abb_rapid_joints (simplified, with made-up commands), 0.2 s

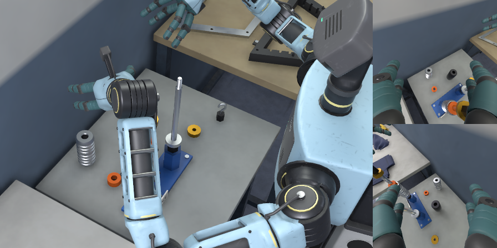R joints 43 56 -7 118 -88 83 -85, 491 -205 1081, 50 63 -59, 68 -71 -18, 112, tips 19 -66 131, 19 66 131, -19 66 131, -19 -66 131. L joints 72 38 -36 110 -102 82 -75, 527 75 1116, 51 -61 -61, -73 -68 7, 112, tips 19 66 131, 19 -66 131, -19 -66 131, -19 66 131. Torso joints 599. Base. Camera 211 806 1897, 12 -66 -74, -96 -27 8
T_ROB_R: MoveAbsJ [43.5,55.9,-7.3,117.8,-87.8,82.9,-84.6], v10, fine, tool0;
T_ROB_R: g_MoveTo 111.7;
T_ROB_R: Set_thumb [18.6,-65.8,131.2];
T_ROB_R: Set_index [18.6,65.7,131.2];
T_ROB_R: Set_middle [-18.6,65.7,131.2];
T_ROB_R: Set_ring [-18.6,-65.7,131.2];
T_ROB_L: MoveAbsJ [71.5,38.4,-35.7,109.8,-101.9,82.5,-75.0], v10, fine, tool0;
T_ROB_L: g_MoveTo 111.7;
T_ROB_L: Set_thumb [18.6,66.1,131.0];
T_ROB_L: Set_index [18.6,-66.2,131.0];
T_ROB_L: Set_middle [-18.6,-66.2,131.0];
T_ROB_L: Set_ring [-18.6,66.2,131.0];
Set_torso [598.7];
Set_base [0.0,0.0,0.0];

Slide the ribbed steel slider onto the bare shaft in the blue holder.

T_ROB_L: MoveAbsJ [72.0,37.4,-36.3,109.0,-101.9,82.4,-75.4], v20, fine, tool0;
Set_base [0.8,-0.1,0.5];
